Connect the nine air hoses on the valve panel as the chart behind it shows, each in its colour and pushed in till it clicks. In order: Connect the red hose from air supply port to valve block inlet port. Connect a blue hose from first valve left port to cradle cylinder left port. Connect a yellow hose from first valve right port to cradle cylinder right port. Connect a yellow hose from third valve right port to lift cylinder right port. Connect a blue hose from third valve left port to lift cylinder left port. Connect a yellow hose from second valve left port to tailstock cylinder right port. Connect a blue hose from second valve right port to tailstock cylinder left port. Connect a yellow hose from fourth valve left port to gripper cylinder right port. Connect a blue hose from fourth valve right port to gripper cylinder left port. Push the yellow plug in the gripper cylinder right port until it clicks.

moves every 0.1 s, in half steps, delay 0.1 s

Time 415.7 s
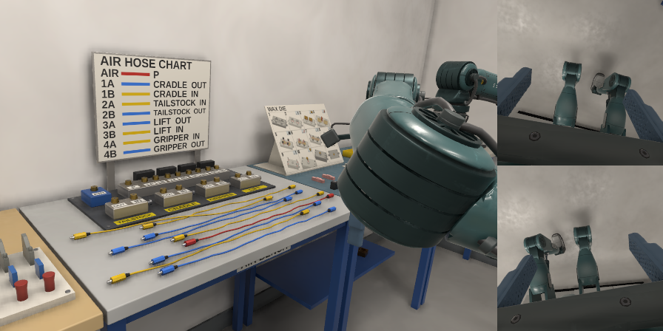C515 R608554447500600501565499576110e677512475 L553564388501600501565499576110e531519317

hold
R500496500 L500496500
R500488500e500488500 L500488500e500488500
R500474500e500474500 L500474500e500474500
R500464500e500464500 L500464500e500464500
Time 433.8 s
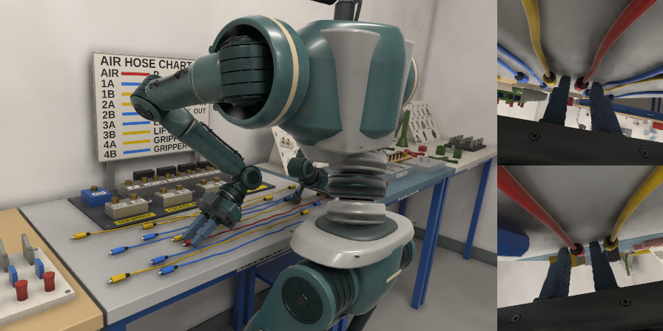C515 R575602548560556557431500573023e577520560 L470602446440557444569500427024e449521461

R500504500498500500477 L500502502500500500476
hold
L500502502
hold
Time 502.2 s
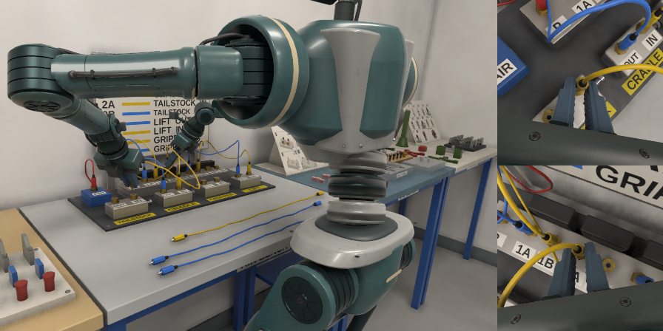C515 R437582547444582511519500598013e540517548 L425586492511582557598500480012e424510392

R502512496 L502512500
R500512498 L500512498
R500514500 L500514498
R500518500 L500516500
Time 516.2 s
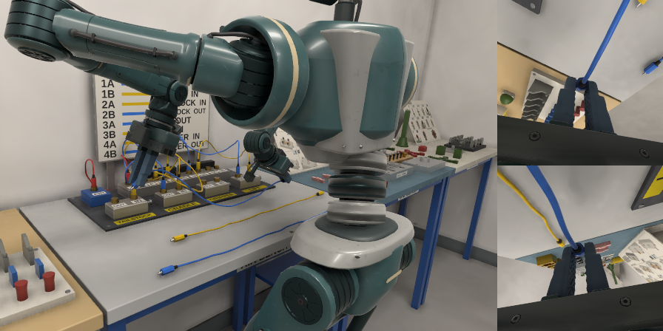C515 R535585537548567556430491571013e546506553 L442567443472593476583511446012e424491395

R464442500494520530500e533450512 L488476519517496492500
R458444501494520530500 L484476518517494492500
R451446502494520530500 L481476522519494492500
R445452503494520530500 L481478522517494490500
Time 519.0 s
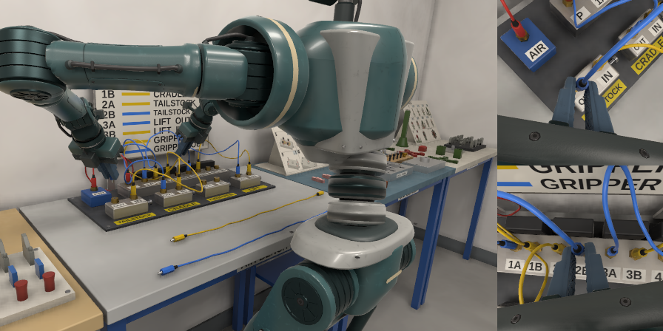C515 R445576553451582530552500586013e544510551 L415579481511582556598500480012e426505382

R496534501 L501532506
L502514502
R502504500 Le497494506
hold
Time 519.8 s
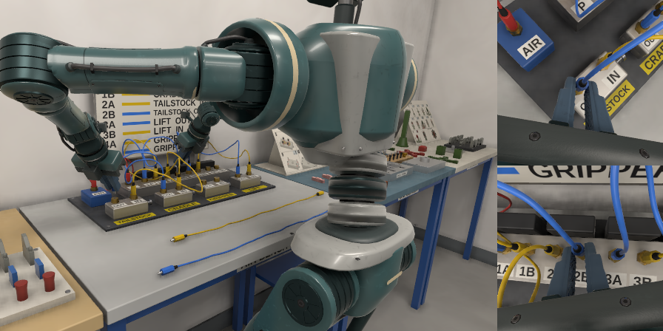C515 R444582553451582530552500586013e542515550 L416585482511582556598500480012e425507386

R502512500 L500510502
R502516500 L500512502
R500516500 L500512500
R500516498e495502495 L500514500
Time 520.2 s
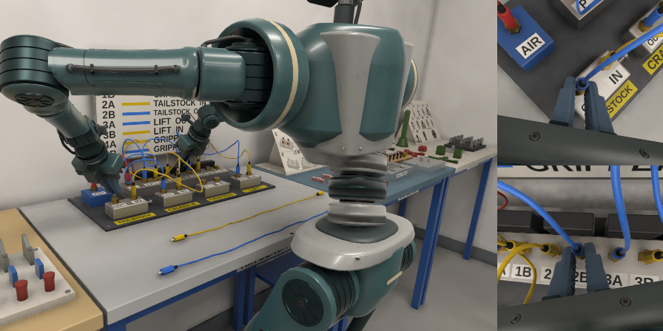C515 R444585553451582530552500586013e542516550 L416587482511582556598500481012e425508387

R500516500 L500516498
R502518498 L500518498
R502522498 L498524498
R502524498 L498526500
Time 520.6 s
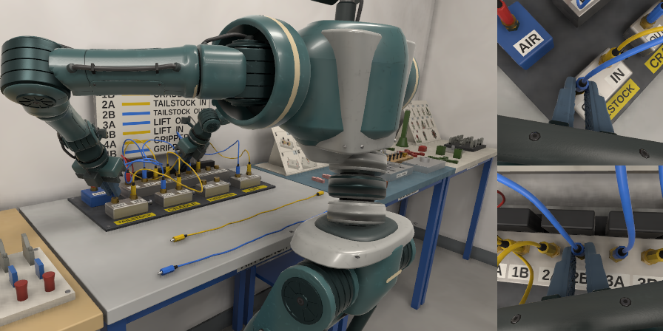C515 R444587553450581530552500586013e541517549 L416589482511582557598500480012e424508387

R504526499 L498526498
R504528499 L498528498
R504530499 L498526498
R504532499 L498526498
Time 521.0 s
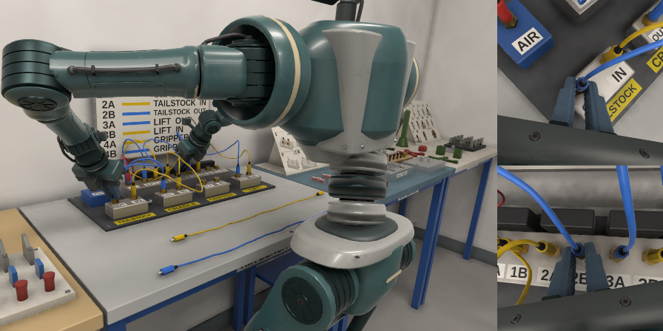C515 R444587553449580531552500586013e542518549 L416591482511581558598501480012e425509388

hold
R502520498 L498522500
R502516498 L498516500
R502510498 L498510500
R502506500 L500506502
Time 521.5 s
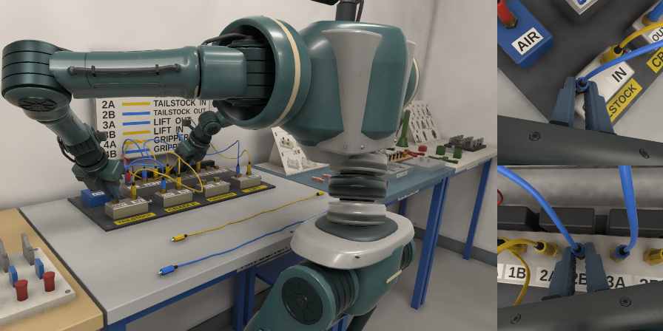C515 R444588553449581530552500586013e542518549 L416591482511581557598500480012e425509387

R502504500
hold
hold
L500500500500500500500
hold
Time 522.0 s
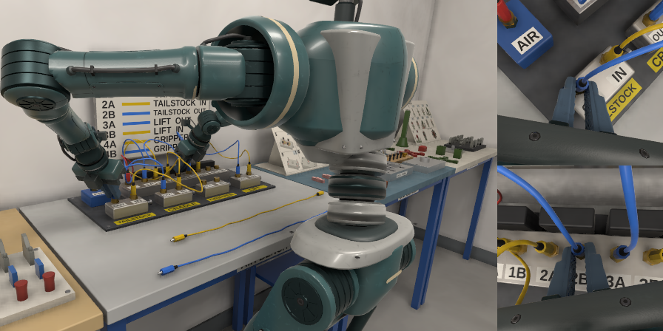C515 R444588553450581530552500586013e542518549 L416591482511582556598500480012e425509387

hold
hold
R502504500500500498510 L500500502500500500510
R502504500500500498507 L500500502500500500508
hold
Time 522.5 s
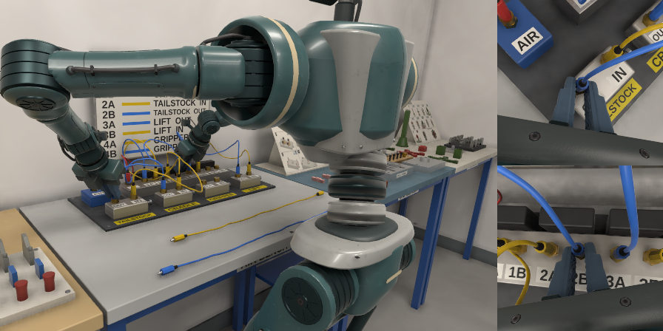C515 R444589553451582530552500586018e542518549 L416591482511582557598500480017e424509388

hold
hold
hold
hold
R507488495 L499492492
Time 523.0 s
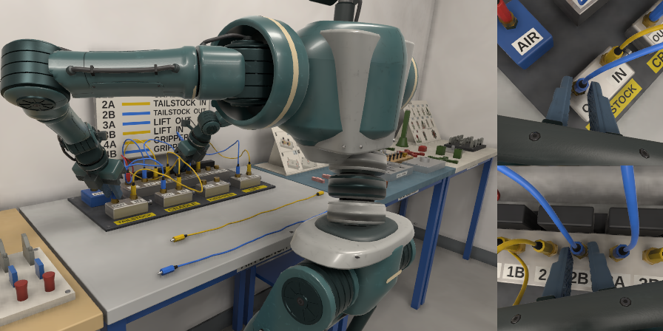C515 R444589553451582530552500586020e542518549 L416591482511582557598500480020e424509388

R517470490 L496476479
R534444484 L498446466
R549426480500500498500 L501426458498500502500
R555432483501494488500 L505432462489504505500
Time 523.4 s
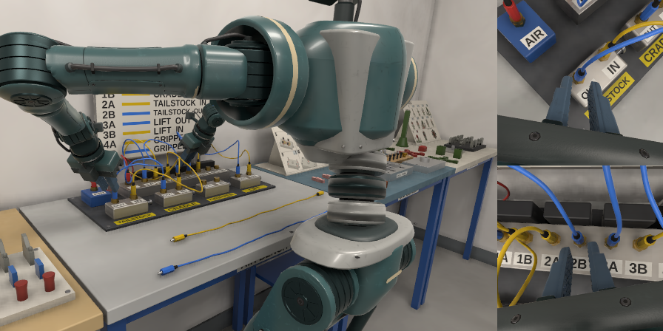C515 R450580550451582530552500586020e546514552 L415582477511582556598500481020e426507382

R554448486503486476503e520444515 L510450469479508509500
R554460488502482468500 L513462473474508513500
R560466491502480466500 L517468476472508515500
R565470492504480466500 L521472476470510514500
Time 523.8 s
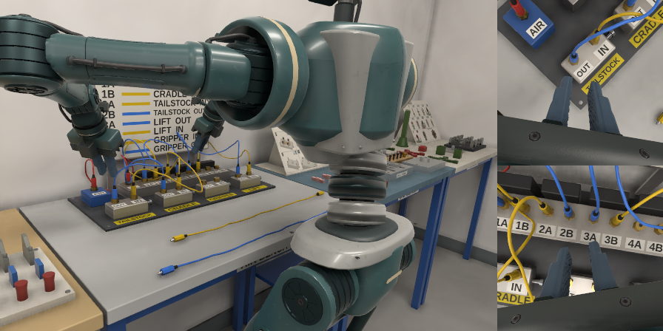C515 R462568547463589527541490590023e552503555 L417571470506590543597505476020e428502375

R571474495504480466500 L525474479472510513503e493476521
R577480497504480466500 L526478481472510513500e493470523
R583484498504480466500 L532484482472510515500e492474529
R589490499502480466500 L536488482472510515500e492480531
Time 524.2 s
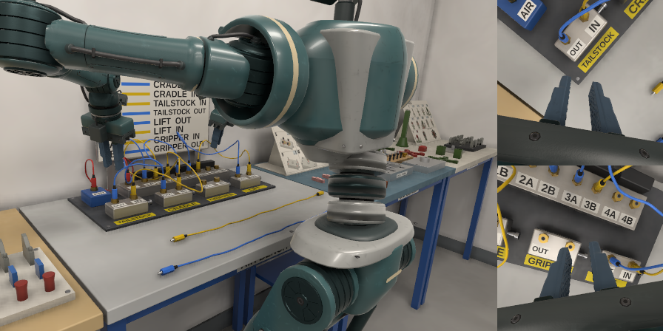C515 R478563546482595526523479595023e557496557 L423565465498597523594510466023e427497379

R593492501502480466500 L538492483472508513500e490484535
R597496502504480464500 L540498485472508513500e488482547
R598502502504480464500 L542502485472510515500
R600508506504480466500 L544506485470510514500
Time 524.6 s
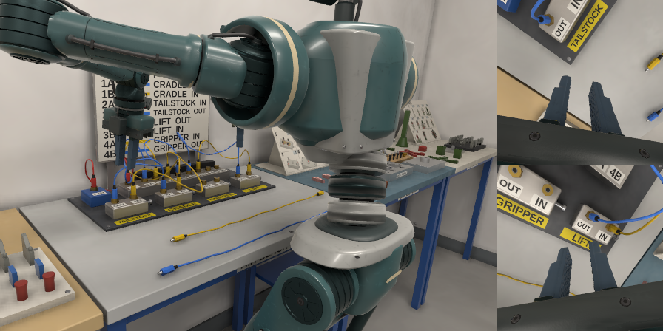C515 R501562545504596527499473596023e566491559 L432564461486599500589513457023e425492390

R600512506504482466500 L546510487470508512500
R600514506504482466500 L548514488472508513500
R600518508504480466500e532496504 L546516487472510513500
R600522510504480466500 L544520487472510515500
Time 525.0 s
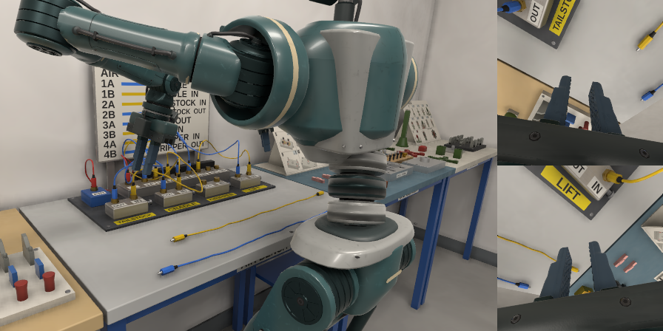C515 R523565546523592532478472594023e575490560 L442566458474595481584512448023e424489406

R596524510502480466500 L546524487472510515500
R591528511502482466500 L544526489474508513500e513504594
R587532511504482466500 L540530489472508513500
R581532510504480466500 L538532488472508515500
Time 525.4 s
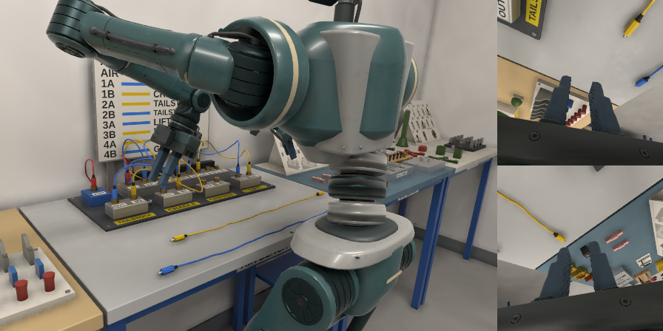C515 R544571548540583539458479588023e580493561 L452572455462585464579510439023e427490427

R575534511504480468500 L535534490472510513500
R567536512504480468500e490520501 L533536490472510513500
R559536511504480468500e478522499 L529536490474508513500
R551536510506480468500e472524501 L524536489474508515500
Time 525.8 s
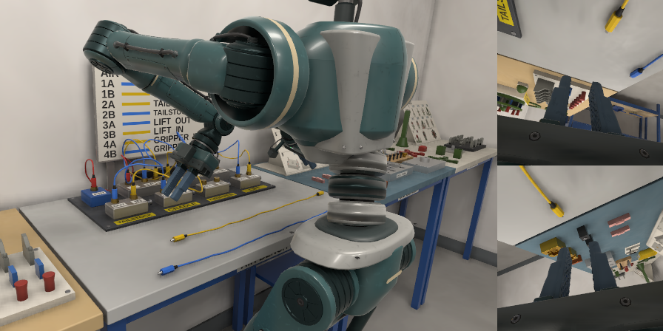C515 R558578550551572547443488581023e581497562 L458578453451573452574506433023e432496442

R545538508506482468500 L522538489474508513500
R538542505503486476500 L519542490479508509500
R530542502502490484500 L515542492487506506500
R520536500 L511536493494502503500
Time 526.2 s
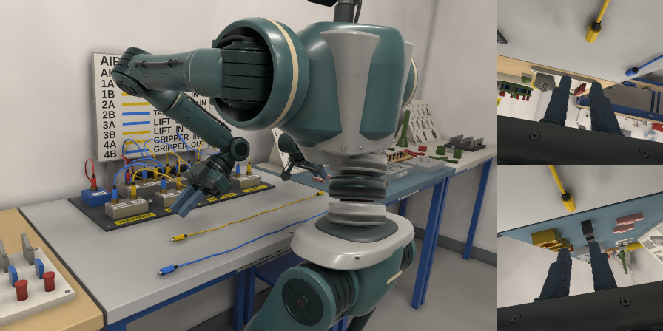C515 R568589552559558557431499572023e573506561 L463588451441558444569501428023e442510457

R510528497 L509528495
R504516497498500500500 L504516499
hold
R500500500500500500500
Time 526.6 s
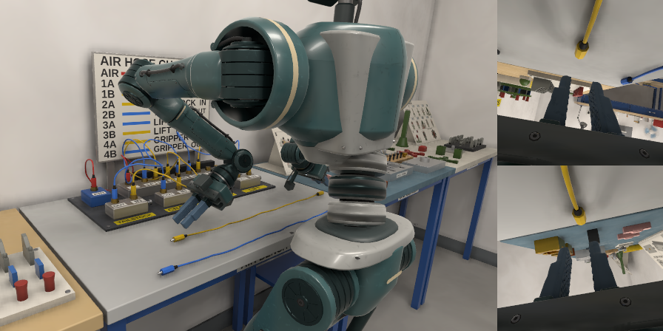C515 R569592552559557557431500572023e572508561 L464592450441557443569500428023e443513458

hold
R500502502 L498502500
R498510504 L498510502
R495520505 L496522503
R493528505 L493530505500502500500
R493532505500502500500e498526498 L495532505
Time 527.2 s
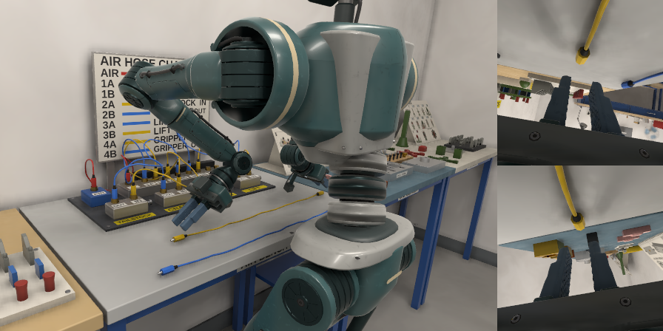C515 R569595552559557557431500572023e572510561 L464595450441557443569500428023e444515458

R498528502e504530497 L498528504
R500524500e506522499 L500524500
R500516500e504516499 L500516500
R500510500 L500510500
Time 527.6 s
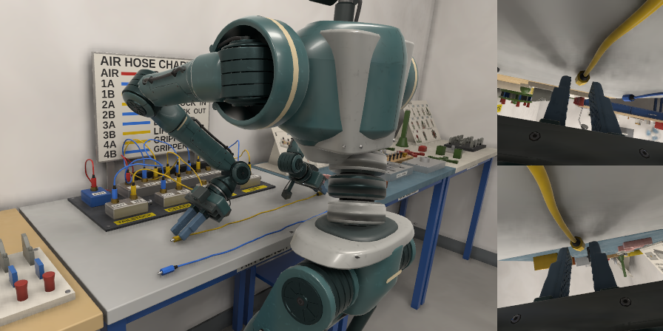C515 R568601553560557556431500573023e572516560 L463601451440557444569500427023e445519458

hold
R500502500
R500502500500500500477 L500502500500500500477
hold
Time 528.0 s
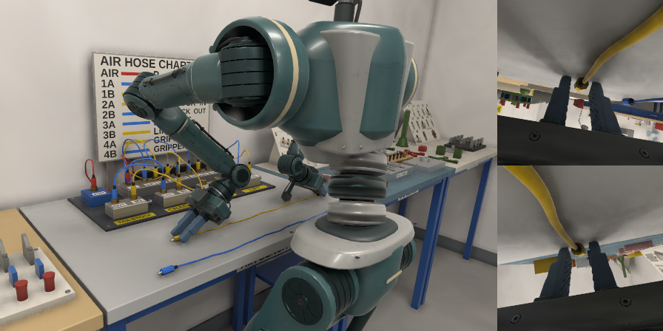C515 R568602553559557556431500573023e572517560 L463602451440557444568500427023e446520459

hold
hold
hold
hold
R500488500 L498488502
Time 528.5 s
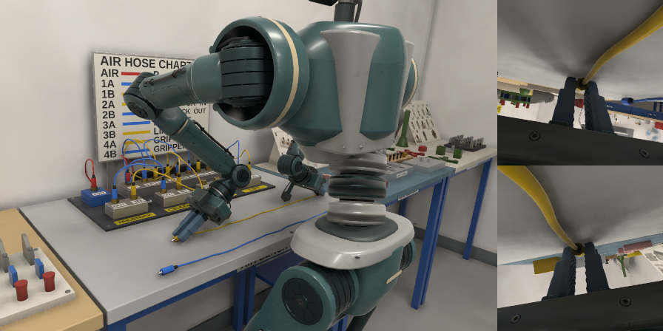C515 R568602553559557557431499573012e571517560 L463602451440557444569500427012e446520459

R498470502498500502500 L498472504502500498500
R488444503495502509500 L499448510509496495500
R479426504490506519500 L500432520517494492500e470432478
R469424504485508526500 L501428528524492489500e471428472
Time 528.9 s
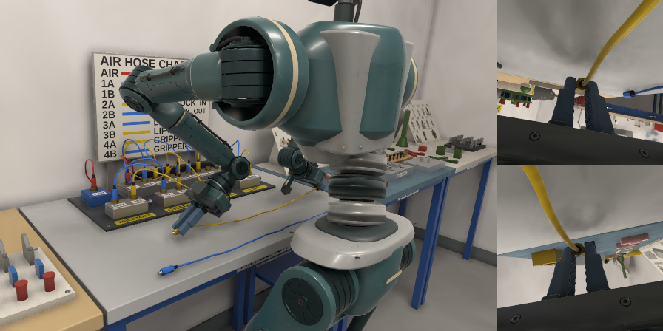C515 R566593553557562554432498573012e579507562 L463594453443562446570502428013e441511456

R459428507482510528500 L504432535526490487500
R448432510482510528500 L505436543528490485500
R440436513482510530500 L504438551528490485500
R432440514482508530500 L507440557528490485500
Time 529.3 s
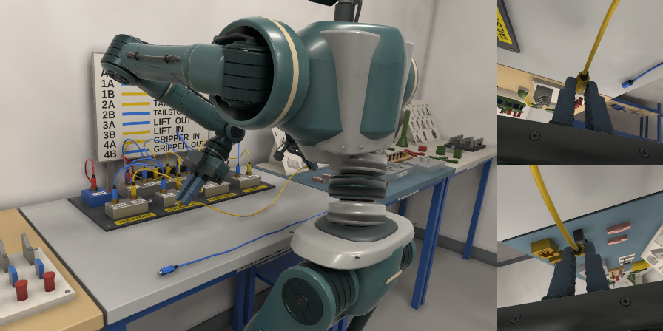C515 R556577555544580541438493579012e593496561 L464579461454578457575508434012e435497448

R423444517484508530500 L508444563528490485500
R417448520484510530500e506476497 L508448567528490485500
R411454521482510530500e492476497 L509454572528490485500
R406460525482510532500 L511458576528492485500
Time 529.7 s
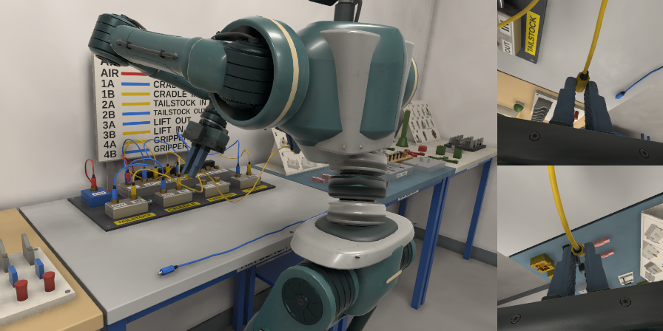C515 R541566559529591530445490583012e595492560 L466568474465589469581511442012e434492444

R404466525484510532500 L513462578528492485500e501482494
R402472526484508530500 L512468580530490484500
R400480526482508530500 L514474582530490484500
R400488524482508532500 L512480582530490486500
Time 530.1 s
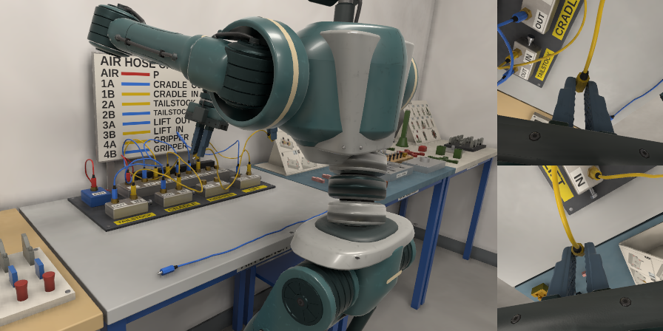C515 R520557565508598516454489588013e590490560 L469560491478597487586513451012e434488442

R404496525484510532500e461512503 L514486580530490486500
R407502523484510530500e466514502 L515492578530490484500
R411508519484508530500e466522502 L513498576530492486500
R424518511482508530500 L513506574530492486500
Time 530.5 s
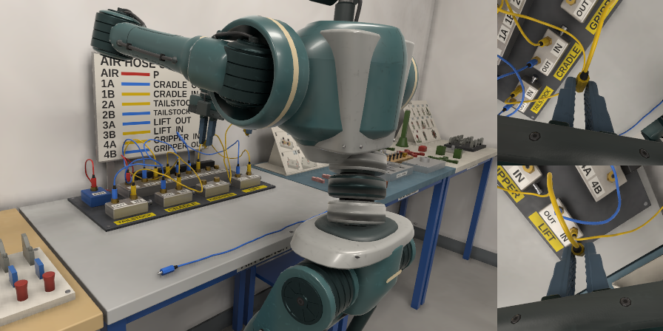C515 R496556571482598502463491593013e580494561 L472556511492599511592512461012e434492445

R437524502482510532500 L514510570528490485500
R448530496484510532500 L512516566528490483500
R454536494484510530500 L511522562530490484500
R461544493482510530500 L510530554530490486500e495536495
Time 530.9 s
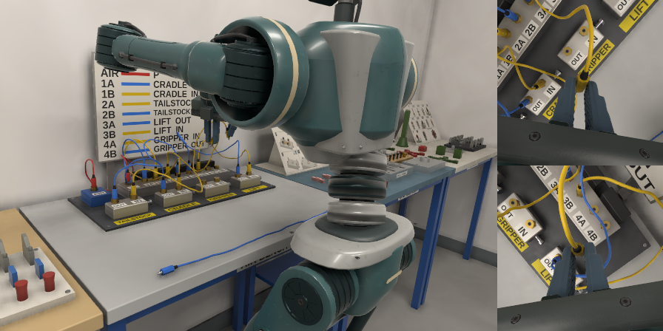C515 R484559572461592493470495595013e579500562 L475559524501596529595508469012e434497446

R469550490485508526500 L510536550530490486500e494540497
R479558487492504517500e504524499 L509542545530490484500e497550494
R485566488e488530497 L507548539528490485500
R482568496 L504558531517494492500
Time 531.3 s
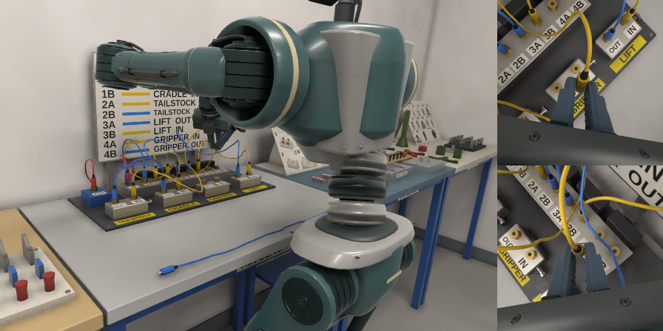C515 R476570570444582487476500597013e579508562 L478566536509586550598502478012e434506446

R479564507 L505564525
R471538521 L504562519
R469512526 L503552512
R475498523500500500500 L501536506
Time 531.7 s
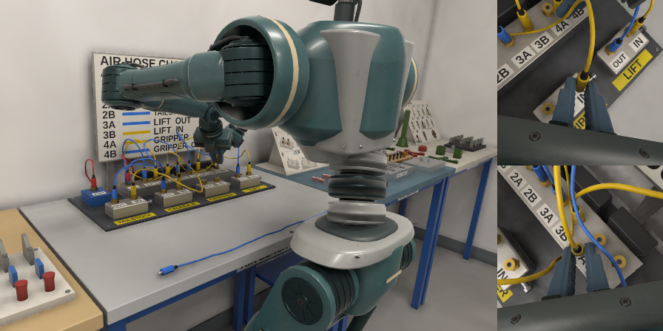C515 R471582572444582486476500597013e572517560 L479579542511582556598500481012e436516448

R486500514 L500522502
R493500507 L500510500
hold
hold
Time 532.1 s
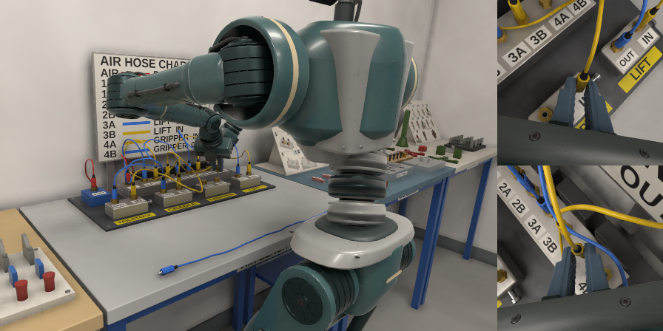C515 R467582576444582486476500597013e567518559 L479585543511582556598500481012e438520449

L498500502517500496500
L498500502531500494500
L496500498535500492500
L496498498535500492500
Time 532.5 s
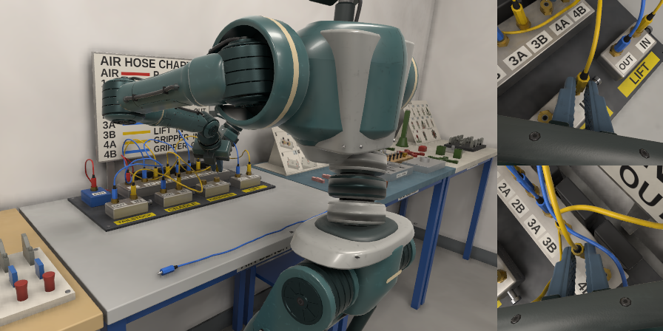C515 R467582576444582486476500597013e567518559 L479585543513573567598500481012e435527442

L498498500535500494500
L496500500533500494500e506560452
L496500501521500496500
L498500504
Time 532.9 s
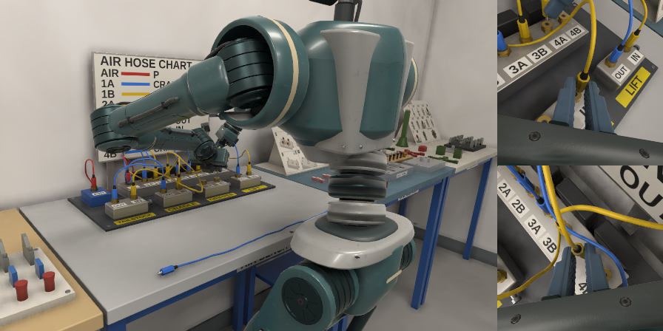C515 R467582576444582486476500597013e567518559 L478585543517555582598500480012e435537434

hold
hold
hold
R500504504 L500506500
R501510508 L502512502
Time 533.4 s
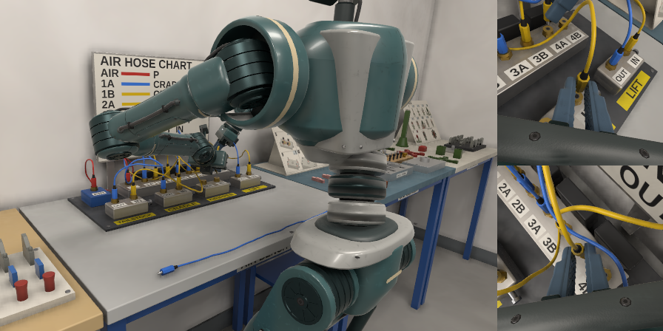C515 R467582576444582486476500597013e567518559 L478585543517553583598500480012e436538433

R501512504 L502514502
R500512500 L500512500
R500514500 L500514498
R500516500 L500518500
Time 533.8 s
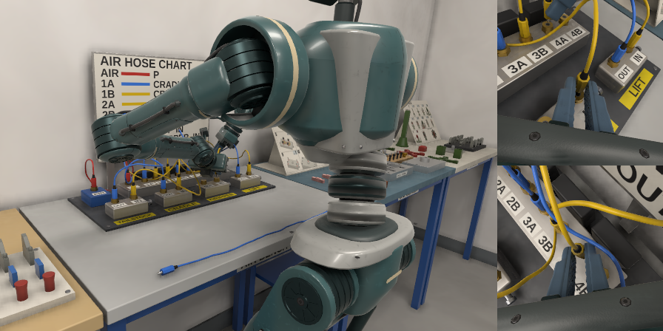C515 R468585577444582486476500597013e567520559 L478588543517553583598500480012e437540433

R502518500 L500518500
R504522500 L498522500
R504524500 L498526498
R504526502 L498528498496498500500
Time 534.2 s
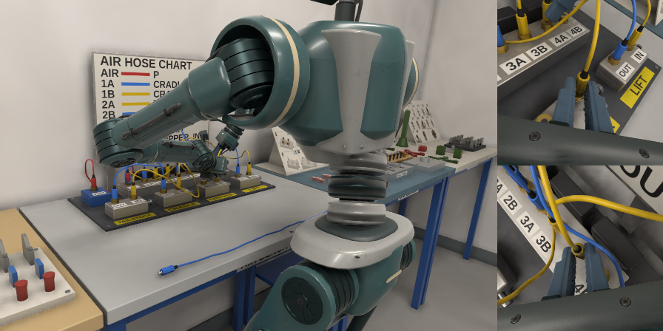C515 R467586577443581487476499597013e566521558 L478590543517551584598500480012e438542432

R504528502 L498530498
R506530501 L496532498
R506532501 L496534498
R504530502
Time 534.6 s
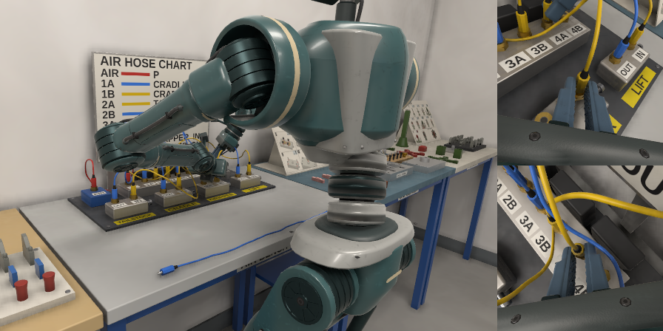C515 R467587577442580487476499597013e567522558 L478591543517550585598500480012e439544431

R504520500e492496499 L498526498
R504516500 L498520500
R502510500 L498514500
R502506500 L498510500
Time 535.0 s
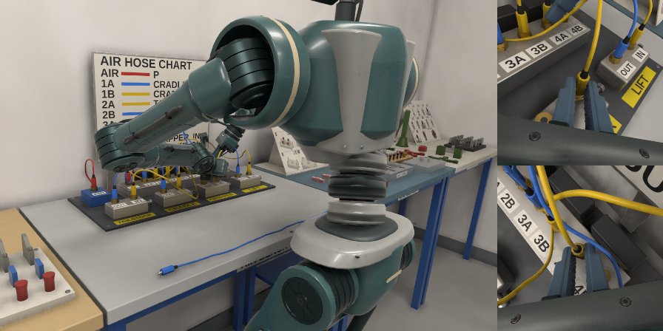C515 R467588577443581487476499597013e566521558 L478591543517550585598500480012e438543432

R502504500
hold
hold
L500500500500500500500
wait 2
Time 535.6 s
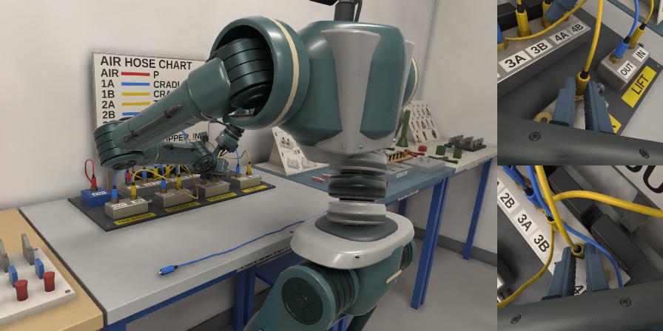C515 R467588577444581486476500597013e566521558 L478591543517551584598500481012e438543432

hold
R502504500500500498510 L500500500500500500510
R502504500500500498507 L500500500500500500508
hold
hold
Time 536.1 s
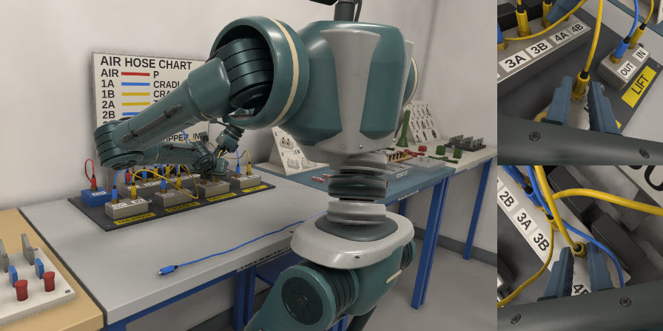C515 R468588577444582486476500597021e566521558 L478591543517551584598500481020e438543432

hold
hold
R508488503 L497498488498500500500
R518472504 L493490473
R536444504 L488468448
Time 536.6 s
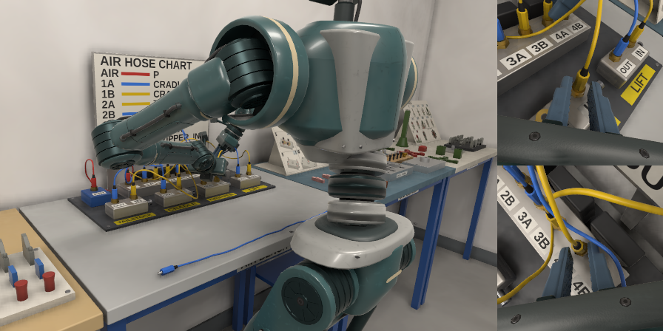C515 R470586577444582487476500597020e568519559 L478589540517552584598500481020e436542429

R548426504 L486448430498500502500
R549436498505498491500 L488452432487504506500
R545456493510494481503 L491468442476506513500
R541468491511492477500e509452505 L490478448470506516500
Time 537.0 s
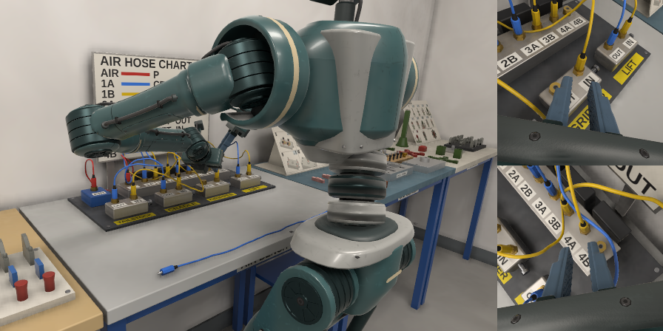C515 R479573577448585489475498597020e577512561 L475580527516558580598502479020e430535421

R544474487513492475500 L490482446468508516500
R547476482513492473500 L489484442466508516500
R549480478513492473500 L487484440466508518503e489426505
R551486476515494476500 L489488438466508518500e492430503
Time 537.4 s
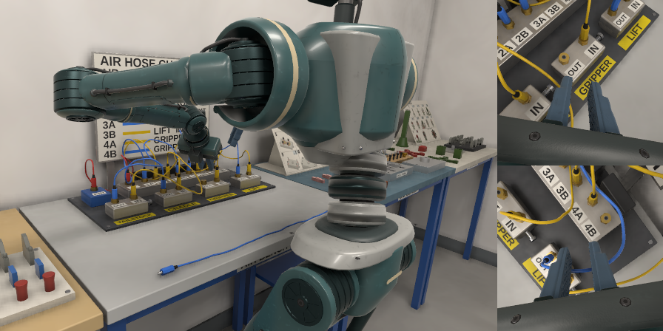C515 R489567573466594495468494595023e580503562 L472576515511577563596509473020e425518421

R556492473515494476500 L490492436466508518500
R558494467513492473500 L488494432466508518500
R559496463513492473500 L487494428468508518500
R563502459513492473500 L485498426468506518500
